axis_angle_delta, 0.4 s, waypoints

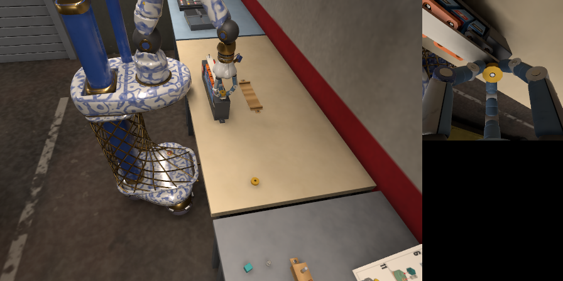R 335 -179 991, 0 1 -100, 14 -99 -1, 23, tips 0 -20 147, 17 8 147, -18 8 147. Base. Camera 115 -961 1607, 15 64 -75, 98 -19 3

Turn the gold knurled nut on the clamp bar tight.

position: 0.1 -0.2 0.0; rotation: -0.01 0.01 -1.00 50.2; gripper: 0.8; thumb: 0.0 1.2 -0.5; index: -1.7 -0.3 -0.7; middle: 1.5 -0.7 -0.7
base: 0.0 0.0 0.0
